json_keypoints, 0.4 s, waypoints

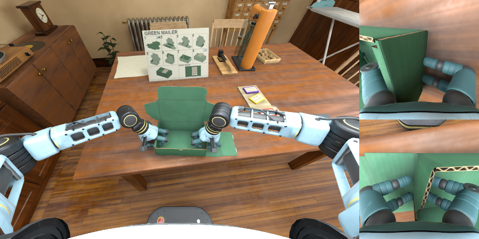R 415 -108 -1, 0 14 -99, 1 99 14, 23, tips 19 -19 109, 19 20 109, -19 20 109, -19 -19 109. L 427 90 -3, 0 -44 -90, 1 90 -44, 10, tips 19 14 106, 19 -13 105, -19 -14 105, -19 13 105. Base. Head 0 52. Camera 125 1 559, 62 0 -78, 0 -100 0
{"right": {"points": [415.3, -125.1, 117.4, 415.3, -129.5, -4.4, 415.6, -87.1, 1.6], "thumb": [18.6, -19.4, 109.0], "index": [18.6, 19.7, 108.6], "middle": [-18.6, 19.8, 109.1], "ring": [-18.6, -19.4, 109.1]}, "left": {"points": [426.6, 142.3, 104.9, 427.2, 103.1, -9.6, 426.8, 75.9, 3.8], "thumb": [18.6, 13.6, 106.4], "index": [18.6, -12.9, 104.8], "middle": [-18.6, -13.9, 104.9], "ring": [-18.6, 13.0, 105.3]}, "base": [0.0, 0.0, 0.000], "head": [0.001, 0.902]}

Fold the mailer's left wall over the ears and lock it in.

{"right": {"points": [411.4, -119.1, 122.1, 432.6, -128.0, 2.4, 433.1, -85.0, 7.0], "thumb": [18.6, -19.6, 108.3], "index": [18.6, 19.8, 108.5], "middle": [-18.6, 20.0, 108.4], "ring": [-18.6, -20.8, 109.3]}, "left": {"points": [431.9, 145.7, 98.0, 430.5, 104.5, -15.5, 429.8, 79.6, -3.0], "thumb": [18.6, 12.0, 106.2], "index": [18.6, -12.1, 104.1], "middle": [-18.6, -13.2, 104.5], "ring": [-18.6, 10.0, 104.3]}}
